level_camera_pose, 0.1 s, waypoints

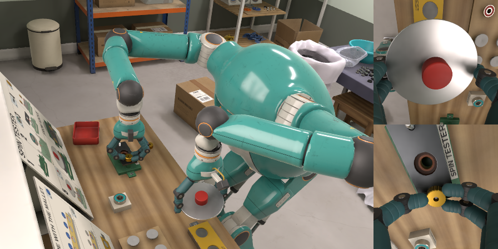R -103 753 886, 0 100 -1, 97 0 22, 15, tips 0 -18 129, 12 16 130, -12 15 131. L 100 669 650, 0 100 0, -89 0 -46, 93, tips 0 58 146, 12 -53 147, -12 -51 147. Base. Camera 797, 6 56 82, 99 -10 0
R474688472500600499597500522015t500500500i500500500m500500500 L525667413500600500411500454093t500500500i500500500m500500500 B500500500

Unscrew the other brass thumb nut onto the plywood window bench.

R474688472499600500556501583002t500509495i500492497m500493496 L525667413500600499411500455079t500484501i500514501m500507500
